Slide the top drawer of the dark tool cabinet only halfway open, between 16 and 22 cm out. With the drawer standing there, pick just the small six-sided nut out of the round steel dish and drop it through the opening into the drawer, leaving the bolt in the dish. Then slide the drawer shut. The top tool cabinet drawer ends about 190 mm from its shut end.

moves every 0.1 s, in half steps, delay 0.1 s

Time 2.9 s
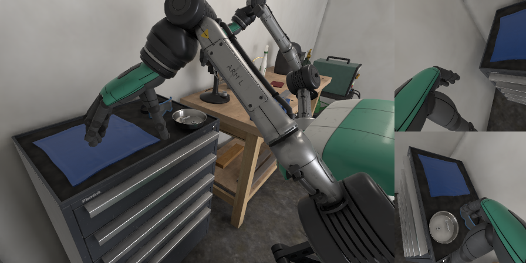C530 R520542446500600500400500493096t515488623i521606624m504606625r487607622l472604602e602554446 L471551332500600501600500507096t515512623i521394624m504394625r487393622l472396602e549553290

hold
Rm500498500
Ri498500500m500481499r500489501l500498501
Ri496500500m500456485r500458494l502476507
Ri495500500m502445462r502437467l506446496
Rm502458456r503449447l507439468
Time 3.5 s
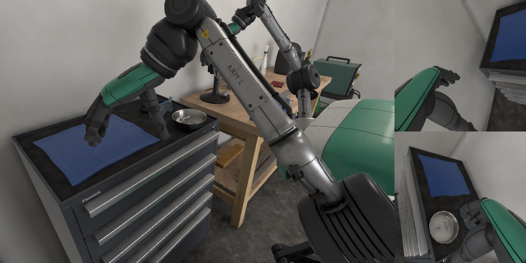C530 R520542446500600500400500493080t515488623i517606624m504562610r488563614l474577609e602554446 L471551332500600501600500507096t515512623i521394624m504394625r487393622l472396602e549553290

Ri498500500m502482469r502476456l504462454
Rr501496479l502489463
Rm500499494l501500486
Rm500500495r500501495l501500495 Lm500501500r500501500
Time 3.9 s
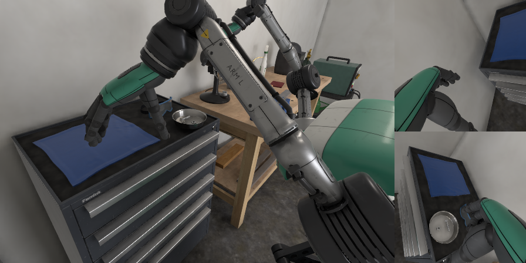C530 R520542446500600500400500493071t515488623i516605624m506544579r490539570l479539563e602554446 L471551332500600501600500507096t515512623i521394624m504394625r487393622l472396602e549553290

Rr500500498 L501506501502502504500t500496501i500502501r500503500l500502501
Rr500500498 L505520507505506513500t500485504i500508503m500504501r500506500l500504502
R501498499r500500499l500500499 L505534510505510521500t500496501i500504501m500505500l500503502
L508546512508512526500t500495501i500503501m500501500r500504500l500503502
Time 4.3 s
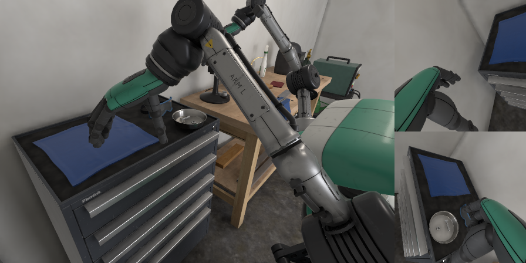C530 R520542446500600500400500493072t515488623i516605624m506544574r490539567l479539560e602554446 L471554334493600503600507504091t515504625i521399626m504396626r488398622l472399604e547554283

L511554518511514529500t500488502i500504501m500502500
L514562521510516531500t500499500i500499499m500504500r500503500l500501500
L512566522510516531500t500502499i500499499r500504500l500503502e499538424
R500500500 L511570524511516532500i500500499m500504500r500504500e501538433
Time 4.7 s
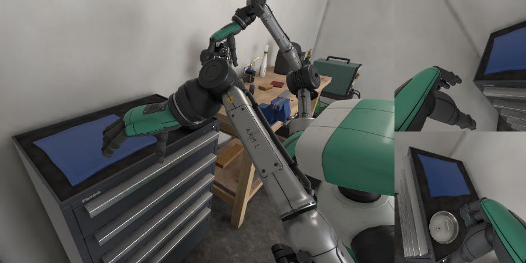C530 R520542446500600500400500493072t515488623i516605624m506544574r490540567l479539560e602554446 L473566338471595511596529495081t515498626i521403627m504400626r488401622l472402606e544561263

L513574525511516532500t500502498i500502499m500504500r500505500l500504502
L513576525511516532500t500498499i500503500m500504500r500504500l500502501
L510576528511516532500i500503500m500504500r500505500l500502501
L507576528511518532500t500495500i500504500m500505500r500504500l500504501
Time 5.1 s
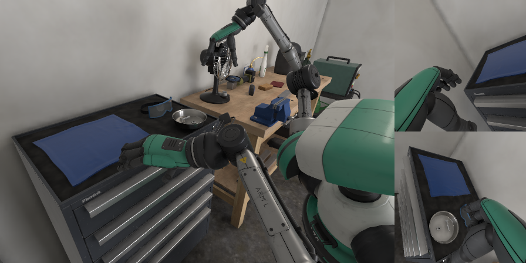C530 R520542446500600500400500493072t515488623i516605624m506544574r490540567l479539560e602554446 L475582344451584523584552488081t515501624i521405626m504405626r488407621l472405607e544571250

L507576528511516532500t500495500m500505500r500505500l500504502e490558478
L506574527510516533500t500495500i500503500m500505500r500504500l500504501e488558486
L503570530510516533500t500495500i500503500m500505500r500505500l500505501
L500570530511516532500t500495500i500504500m500505500r500504500
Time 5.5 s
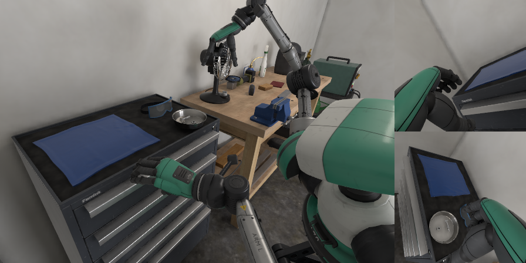C530 R520542446500600500400500493072t515488623i516605624m506544574r490540567l479539560e602554446 L476598350436568537567572484070t515496624i521409626m504411626r488413621l472410609e542583245

L497566530510516533500t500495500i500509500m500505500r500505500l500505500
L496562531512516535500t500495500i500504500m500505500r500504500e488586511
L494558530512516535500t500495500i500504500m500505500r500505500l500505500e492582515
L490554529512516535500t500495500i500504500m500505500r500504500e494578519
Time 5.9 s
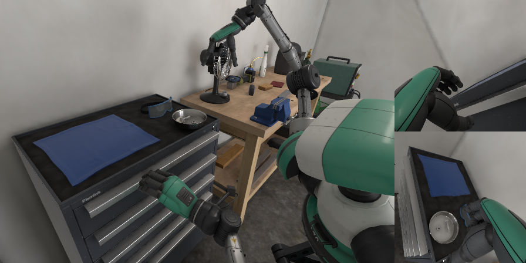C530 R520542446500600500400500493072t515488623i516605624m506544574r490540567l479539560e602554446 L475611358427547550545588483058t515490624i521416626m504417626r488418621l472417609e538601246

L490548526511514532500t500496500m500505500r500504500l500504500
L488540522510512531500t500496500i500504500
L490530520510512528500t500497500
L494524516507510522500t501487498i500507499m500504499
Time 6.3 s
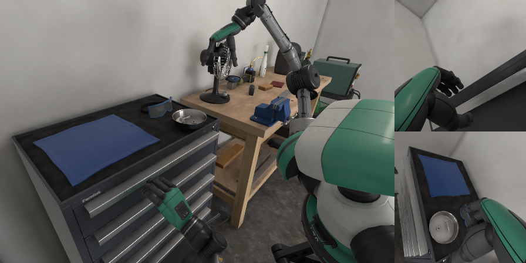C530 R520542446500600500400500493072t515488623i516605624m506544574r490540567l479539560e602554446 L473620363424526560522597487048t515485624i521421626m504423626r488422622l472421609e537616250

L496514510505508515500t500499500i500503500m500501500
Lt500492499i500505499m500503499
Lt499505501i500499500m500499500
hold
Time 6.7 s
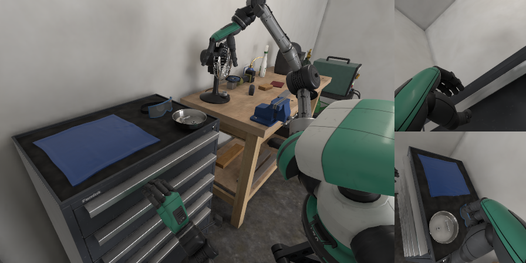C530 R520542446500600500400500493072t515488623i516605624m506544574r490540567l479539560e602554446 L473623366426517565513599489037t515478624i521426625m504426625r488423622l472421609e537621253

hold
hold
Lm500499500
L499498499
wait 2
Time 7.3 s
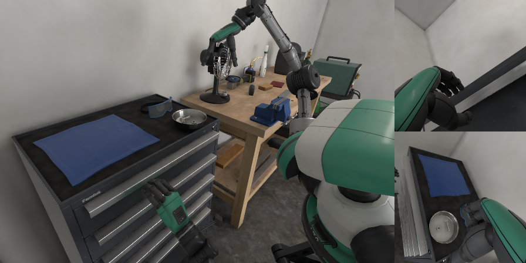C530 R520542446500600500400500493072t515488623i516605624m506544574r490540567l479539560e602554446 L472623365426517565513599489043t515482624i521424625m504424625r488423622l472421609e537621253

L500498500
L493498507
L482496516
L472496525
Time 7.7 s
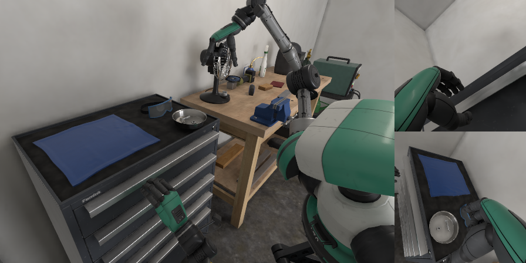C530 R520542446500600500400500493072t515488623i516605624m506544574r490540567l479539560e602554446 L471622366425517564513599489043t515482624i521424625m504423625r488423622l472421609e537621254

L465496533t500498500i500502500m500502500r500503500l500502500e485494540
L465498533t501495499m500501500e485492543
L467498530t501487498i500506500m500503500r500505500l500505500
L473498524t500497500i500503500m500504500
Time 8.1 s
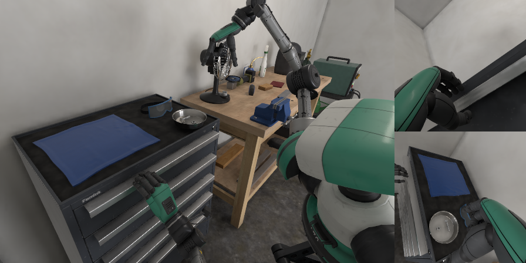C530 R520542446500600500400500493072t515488623i516605624m506544574r490540567l479539560e602554446 L464622373426517565513599489039t515479624i521426625m504425625r488425622l472423609e534620262

L477498520t500494499i500504499m500503499r500505500l501505500
L485500513500498500500t501484496i500509498m500506499
L490500508t503471490i500516496m500508498l500502500
Lt499505502i500498501m500500501
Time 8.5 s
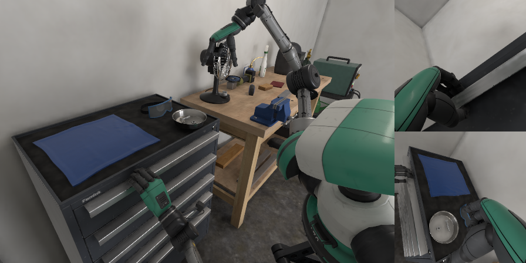C530 R520542446500600500400500493072t515488623i516605624m506544574r490540567l479539560e602554446 L459622377425517564513598489019t516467622i521434624m504430624r488430622l473428609e533621268

Lt499512504i500495502m500499502
L500496500t499514504i500495502
Lt500502501i500499501m500501500r500503500l500503500
Lt500493500i500503501m500505500r500505500l500505500
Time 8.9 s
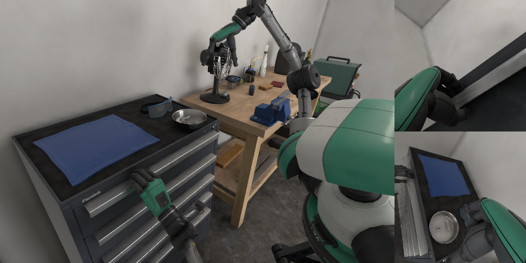C530 R521542446500600500400500493072t515488623i516605624m506544574r490540567l479539560e602554446 L459622377425517564513599489028t515476625i521434625m504432625r488431622l472429609e533621269

Lt500491499i500504500l500505500
Lt500493499i500504500m500505500r500505500l500505500
Lt500499499i500506500m500505500r500505500l500505500
Li501500500m500505500r500505500l501505500
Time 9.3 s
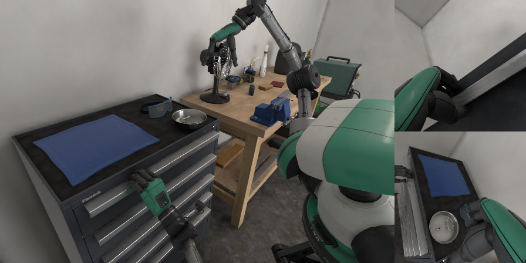C530 R520542446500600500400500493072t515488623i516605624m506544574r490540567l479539560e602554446 L459622377425517564513599489018t515470625i521437625m504437625r488437622l472435609e533621269

Lt501486496i500505498m500503499r500504500l501504500
Lt503472490i499511495m500505497r500503499
Lt504463483i499517493m500508495r500505498l500501500
L500502500499500499500t504466484i499518493r500506498
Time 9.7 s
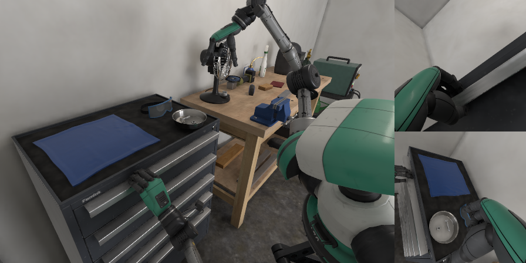C530 R520542446500600500400500493072t515488623i516605624m506544574r490540567l479539560e602554446 L459622377425517564513599489013t515466623i521438625m504438625r487438622l473440609e532621269

L500500500t504469486m500510496r501506498l500502499
Lt503470486
hold
hold
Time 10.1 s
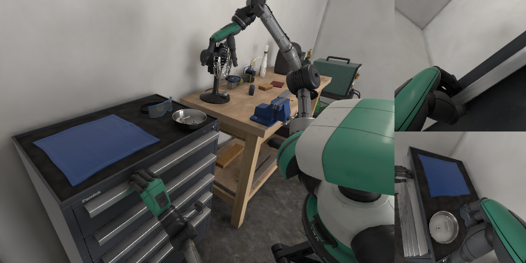C530 R520542446500600500400500493072t515488623i516605624m506544574r490540567l479539560e602554446 L459622377425515564511599489012t516465623i521438625m503438625r488438622l472440609e532621270

hold
hold
L501500499
Lt502471487m501510496
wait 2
R497506500500494500500t500501500i500499500 L507500495
R494516500500488500500t500509502i500492502m500500499r500501498l500500499 L512500489
R492524503500482500500t500502500i500499500m501500500r500501500l500500499 L523500480
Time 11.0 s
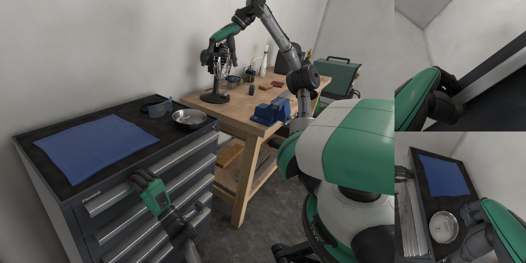C530 R520543446500600500400500491071t515488623i516605624m506544574r490540567l479539560e602554447 L459622377425515564511599490012t516465623i521438625m504438625r488438622l472440609e533621269

R490528502500478500500t500505501i500496501l500501500 L535500470
R489532501500474500500t500506500i500494500m500500501l500500501 L550500459t504469485m501510496r500506498l500501500e511494443
R487536499501472501500t500511502i500488502m500500499r500500499l500500499 L560500449e517492434
R485542502500470500500t500521502i500478502m500500497r500500497l500500497 L564500445e525496428
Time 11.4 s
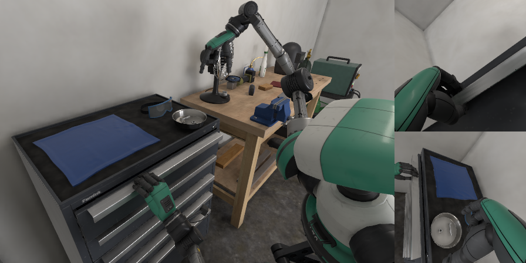C530 R517549447500600500403500475061t515495624i516599625m507544574r490541566l479539560e599559451 L464622372425515564511599489012t515465623i521438625m504437625r488438622l472440609e534621262

R482546505500470500500t500502500i500498500m499500500r500499500l501500500 L568502440e532496423
R478550507500468500500t500500498i500502499m500500501r500500501 L572502438e537494423
R478550504500466500500t500496497i500503494m500500502l500500502 L572502438e540492426
R478550504499466501500t500504492i500494487 L565502443e541492434
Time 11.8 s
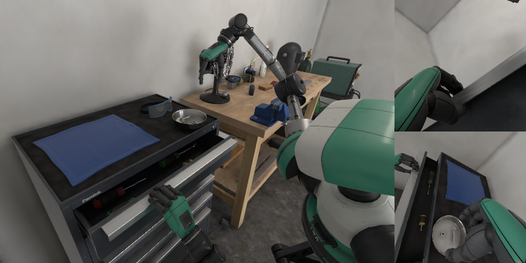C530 R513560448500600500411500454046t515505625i516589626m506544574r490540566l479539559e595566455 L479622360424515564511599490012t516465623i521438625m505437625r487438622l472439609e540621247

R479552505500464500500t500506490i500495491 L557502452e538492443
R478552507500464500500t500509485i499497492 L545502462
R476554505500466500500i500496492 L534502471
R476554505500466500500t500505493 L523502480
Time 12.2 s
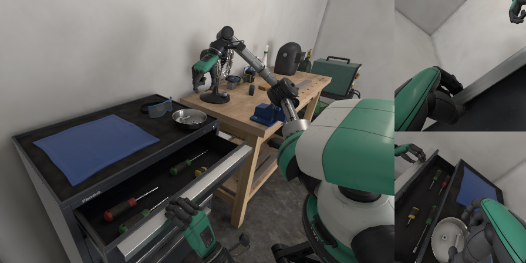C530 R508571449500600500427500432037t516512614i515583615m506544574r490540566l478539560e590571458 L491622349424515564511599490012t516465623i521438625m505437625r487438622l472439609e548620236

R476550505500466500500t500504497i501494495 L514502488t502477490i500514495m500507497r501504499
R479548505499466501500t501504499 L505502494t500492497i500505498m500503499r500501500
R480548504499468501500t501506499i501493500 L503504497t500501500i500499500m500499500r500499500l500499500
R480544504500470500500 Lt500501500m500499500r500499500l500498500
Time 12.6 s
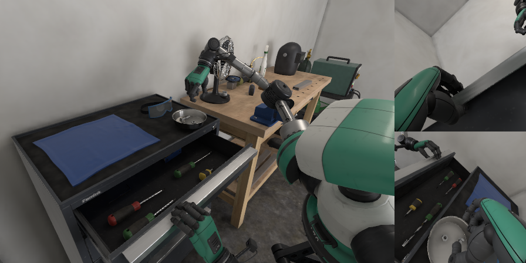C530 R503583450500600500447500415027t516518607i516576608m506544574r490540566l478539560e584574459 L495622346425515564511599490013t516465623i521437625m504436625r487437622l472439609e551620232

R480540504500472500500i500495500 L500506500t500501500i500499500m500499500r500499500l500498500
R483536504500474500500i500495500 Lt500502500i500499500m500499500r500499500l500498500
R486532504500476500500t500501500 Lt500506500i500496499m500496499r500495499l499493500
R487526502500482500500t500501500i500498500 Lt500510501i500494500m500494499r500492499l498488500
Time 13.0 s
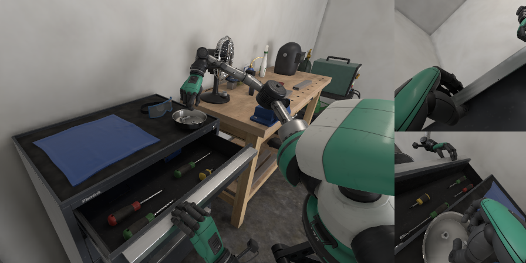C530 R499593451500600500469500405018t517523606i517569608m506544574r490540566l478539560e577573457 L495622346425517564513599489020t516468623i521433626m504432626r487433623l472436609e551620232

R492518500500486500500t500504500i500499500 Lt500509501i500493500m500494499l500489500
R496508502t500502500i500497499 L500498500i500496500l501495500
R500502500t500507498i501492497m500500497r500500497l501500498 Lt499503501i500499500m500500501r501500500
Rt501500500i500499500m499500500r500499500l501500500 Li500502500r500501500
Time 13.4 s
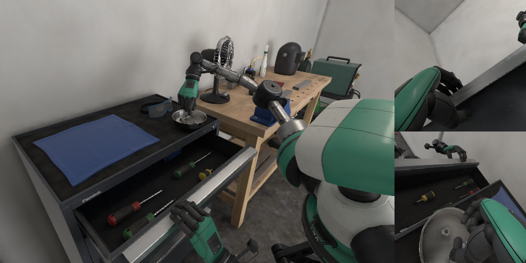C530 R497596452500600500477500403015t517525606i517567608m506544574r490540566l478539560e575573456 L495623346425518564513598489035t516477624i521426625m504426625r487426622l472424609e551620232

Rt501500500i500503501m500500501r500500501 Lr500501500
Rl500500501 Lm500501500
R503508497 L508498491
R507516493 L519498482
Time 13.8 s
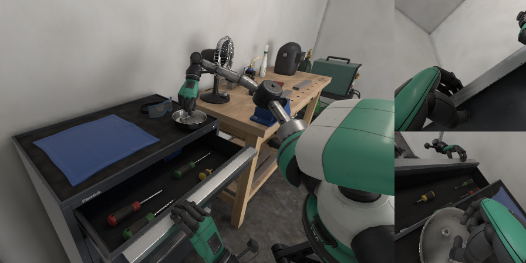C530 R497596451500600500477500403013t518527606i518567608m506544574r490540566l479539560e575573456 L495623346425517564513598489036t515478625i521428625m504428626r487427622l473425609e551620232

R508526491 L530500476
R505532491 L535502470e528492472
R501536496 L530512473
R500534500 L520520481
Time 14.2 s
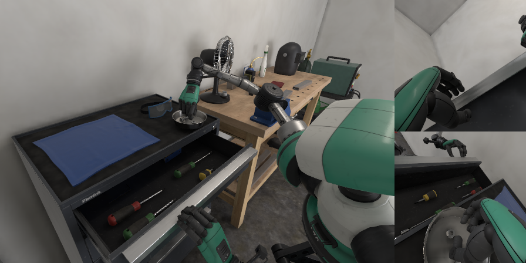C530 R498602450500600500477500403014t518526606i518567608m506544575r490540566l479539560e577577459 L501623341425518564513598489035t515478625i521428625m504428626r487427622l473425609e556619227

R500528500 L511524491
R500522500 L503520497
R500514500 L500512500
R501510501
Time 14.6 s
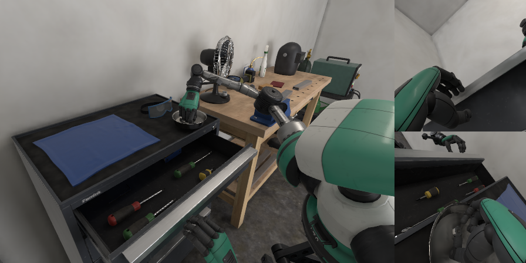C530 R498608450500600500477500403014t518526606i518567608m506544575r490540566l479539560e578581460 L503627338425517564513598489035t515478625i521428625m504428626r487427622l473425609e559620225

hold
hold
Ri499500500
Rt499500501
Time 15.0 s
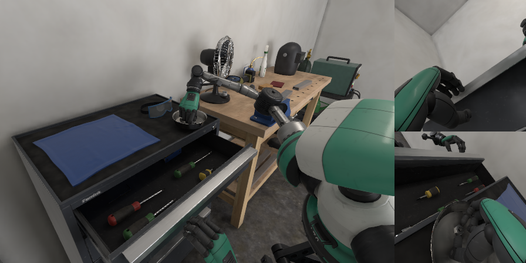C530 R498609450500600499476499403014t518527606i518567607m506544575r490540566l479539560e579582461 L503628338425517564513598489035t515478625i521428625m504428626r487427622l473425609e559621225

R500502500503500500500
hold
Rt500503500i500498500
R499500499t500505500i500495500 L500500500
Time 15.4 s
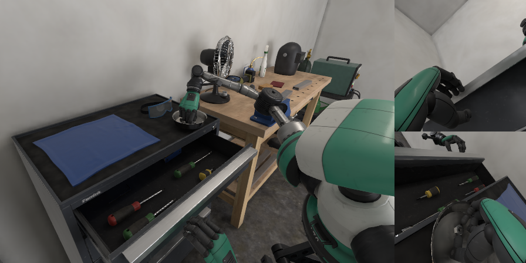C530 R498609450500600499476499403013t517527607i517567607m506544575r490540566l479539560e579582461 L503628338425517564513598489035t515478625i521428625m504428626r487427622l473425609e559621225

hold
Ri501495500
R500502500i500495500
Rt500501500
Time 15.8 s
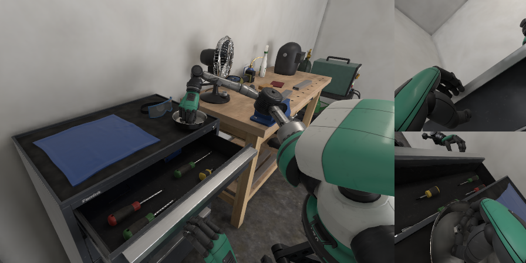C530 R498609450500600500477500403006t517531606i518562607m506544575r490540566l479539560e579582460 L503628338425517564513598489035t515478625i521428625m504428626r487427622l473425609e559621225

Rt501498499i500499500
Rt501501499i501499499m500500498r500500498l500500499
Rt501502498i501498498m500500497r500500497l500500497
R501500501t500504499i500497499m500500497l501500497
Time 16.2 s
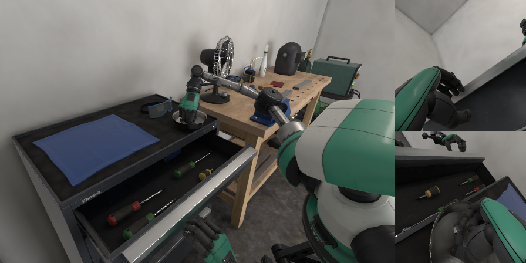C530 R498609449500600500477500403006t518530606i518560607m506544574r490540566l479539560e579582460 L503628338425517564513598489035t515478625i521428625m504428626r487427622l473425609e559621225

Rm500500497r500500497
Ri500497500m500500497r500500497l501501498
Rt500503499i501496499m500500497l500500498
R500498500m500500497r500500497l500500498
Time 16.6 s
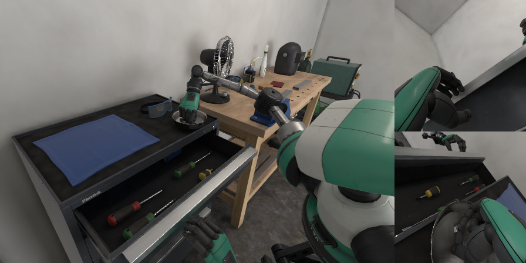C530 R498609450500600500476500403004t518532606i518560607m507544570r490540562l479539556e579582460 L503628339425517564513598489035t515478625i521428625m504428626r487427622l473425609e559621225

R500492500m500500497l500500498
R500486500
R501478499m500500497r500501498l500501498
R501472499
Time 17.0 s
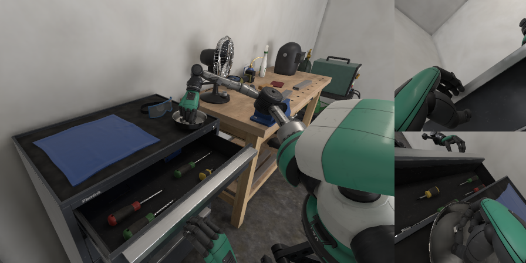C530 R498607450500600500476500403004t518533606i519560608m507544566r490540560l479540554e578581460 L503628339425517564513598489035t515478625i521428625m504428626r487427622l473425609e559621225

R500462494
R499454486m500501500r499501499l500501499
R501462460500502500500
R501476431500504500500
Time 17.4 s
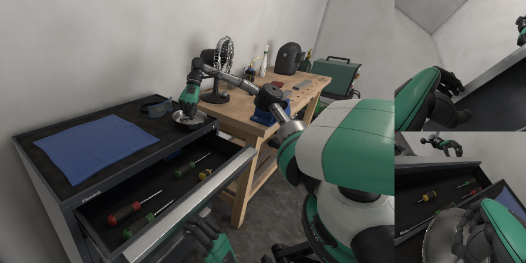C530 R498600448500600500476500403004t518533606i519560608m507544564r490541558l479541552e577576458 L503628339425517564513598489035t515478625i521428625m504428626r487427622l473425609e559621225

R500490411500506500500
R498496401500508500500
R498500395500510500500
R499500394500510500500
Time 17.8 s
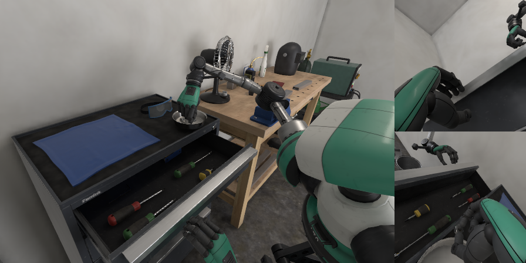C530 R498596428500600501472501404004t518533606i519560608m507545565r490542557l478541552e579574458 L503628338425517564513598489035t515478625i521428625m504428626r487427622l473425609e559621225

R499500394497508500500
R498502395497508500500e498470485
R498512398499508501500
R498526404499510501500
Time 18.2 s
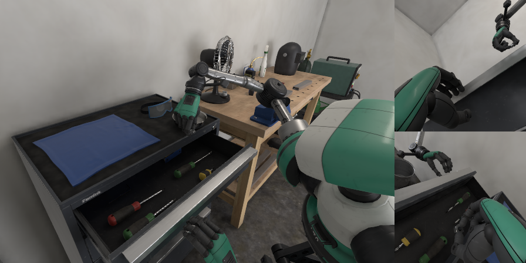C530 R497597408501600501466501406004t518533606i519560608m507545565r490542557l478541552e578570455 L503628339425517564513598489035t515478625i521428625m504428626r487427622l473425609e559621225

R498556425499510501500
R499582450499510501500
R500598476497508500500
R498602493497508500500e501526514
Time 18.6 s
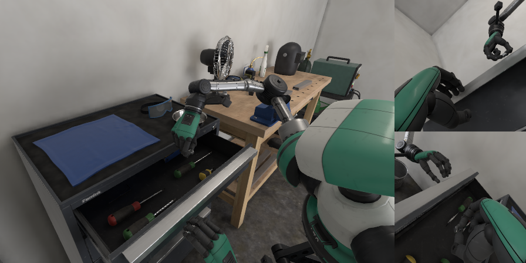C530 R497608391500600501460501408004t518533606i519560608m507545565r490542557l478541552e577568454 L503628338425517564513598489035t515478625i521428625m504428626r487427622l473425609e559621225

R500600500499508501500
R500592500
R500576500500502500500
R500560500
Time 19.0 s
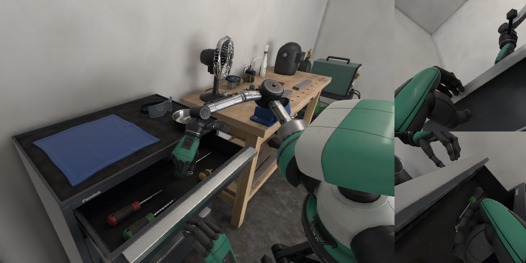C530 R497629390500600500456500410004t518533606i519560608m507545565r490542557l478541552e576573456 L503628338425517564513598489035t515478625i521428625m504428626r487427622l473425609e559621225

R500540500
R501524501
R501510501
hold
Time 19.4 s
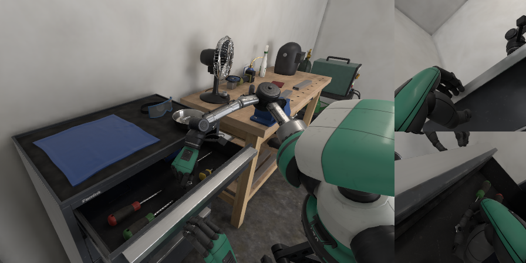C530 R497639390501600500455500411004t518533606i519560608m507545565r490542557l478541552e574576457 L503628338425517564513598489035t515478625i521428625m504428626r487427622l473425609e559621225

R500500500
hold
Rt500501499
R500496500t500501500i500499500
Rt500499500i500501500
R500496500t500498500i500501500
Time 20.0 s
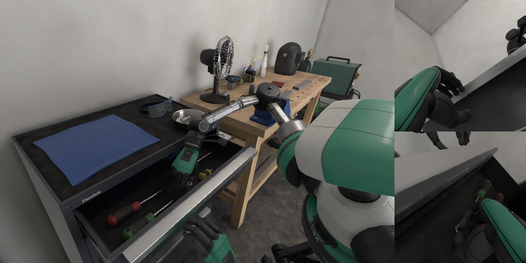C530 R497639390500600500455500410005t518533606i518560608m507545565r490542557l478541552e574576457 L503628338425517564513598489035t515478625i521428625m504428626r487427622l473425609e559621225

R501494499t500498500i500502500
R501488499t500497500i500502500
R500480500i500502500
R500462500t500499500i500502500m500499504r500500502l500499502
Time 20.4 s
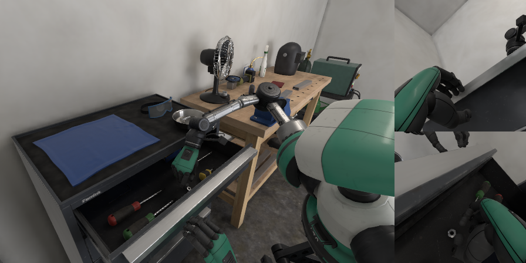C530 R497637390500600500455500410009t518529606i518563608m507545565r490542557l478541552e575576457 L503628338425517564513598489035t515478625i521428625m504428626r487427622l473425609e559621225

R503442500i499502500m500499506r500500504l500500503
R503418500m500499507r500499503l500499503e512474492
R500402500m500500505r500500502e511466488
R501404499500500500500m500500503r500500502l501498504e506468487
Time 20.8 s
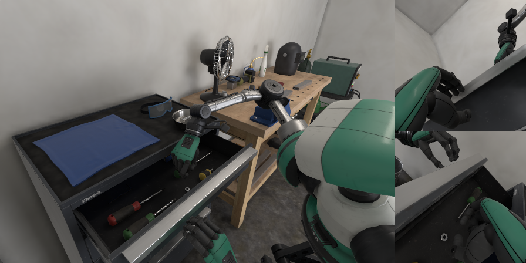C530 R497623390500600500455500411010t518529606i518565608m507543571r490541561l478541555e576573456 L503628339425517564513598489035t515478625i521428625m504428626r487427622l473425609e559621225

R501420499m500500502r500500502e504474487
R500442500r500500502l501499504e502480489
R500462500r500500502
R500480500r500500502
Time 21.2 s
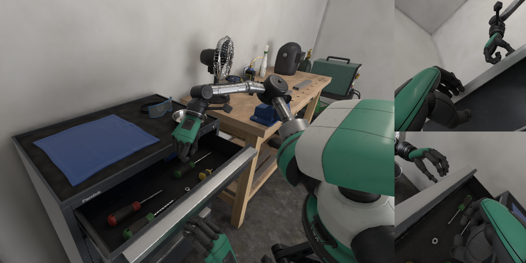C530 R497607390500600500455500411010t518529606i518565608m507543574r490541563l479539559e578567454 L503628338425517564513598489035t515478625i521428625m504428626r487427622l473425609e559621225

hold
Rr500499501
Rr500499501
L499500501
L495500506
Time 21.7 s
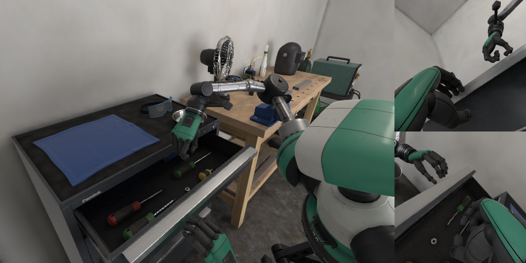C530 R497606390500600500455500411010t518529606i518565608m507543574r490540566l479539560e578566453 L503628338425517564513598489035t515478625i521428625m504428626r487427622l473425609e559621225

L486498512
L476498521
L467498530
L452502541
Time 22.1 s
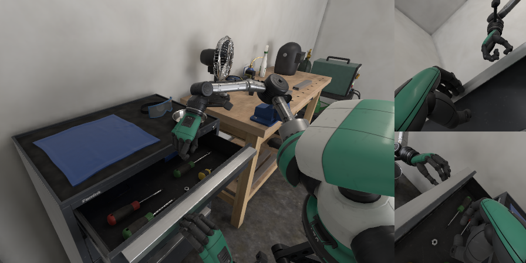C530 R497606390500600500455500411010t518529606i518565608m507543574r490540566l479539560e578566453 L500627342425517564513599489034t515478625i521429625m504429625r487427622l473425609e556621228

L442502550i500498501e453504549
L437502554i500497501m499498500e453502555
R499500501 L436500555e456502557
L439500555m500499500e460504559
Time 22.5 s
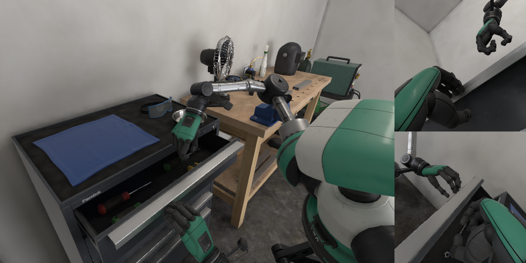C530 R497606390500600500455500411010t518529606i517565608m507543574r490540566l479539560e578566453 L488628352425517564513599489035t515478625i521429625m504427625r487427622l473425609e547623237

L440498554e463504558
L443498551m500501500e469502555
L446500548i501497501e473502554
L452498541e480500549
